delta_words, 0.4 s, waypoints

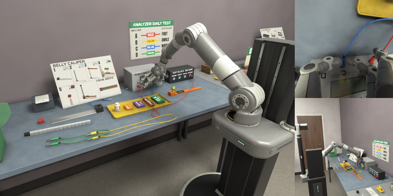R 42 558 1406, -35 92 18, -82 -21 -53, 6, tips 0 -17 158, 30 95 176, 0 12 162, -30 94 176. Base. Camera 604, 0 43 90, 100 1 0

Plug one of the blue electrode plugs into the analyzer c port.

R right 2 down 2 near 4 tipaway 4 tipleft 2 open 12t500496500i500509496m500508499r500507497 B500500500
